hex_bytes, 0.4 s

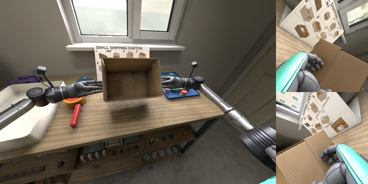R 133 269 444, -89 -10 -45, -45 35 82, 64, tips 15 9 124, 21 88 125, 4 89 126, -12 85 122, -27 87 109. L -175 265 371, 100 -9 -1, -4 -33 -94, 62, tips 14 -9 124, 21 -88 126, 3 -86 126, -13 -85 122, -28 -87 109. Base. Head -14 25. Camera 433, 4 62 78, 100 -6 0

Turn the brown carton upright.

77F8C87C279193CCE65588008008008007DA8027FF7D37F480080080080080080078073B7F088094D3175228008008008018257FF800800800800800800800800800800800800800800
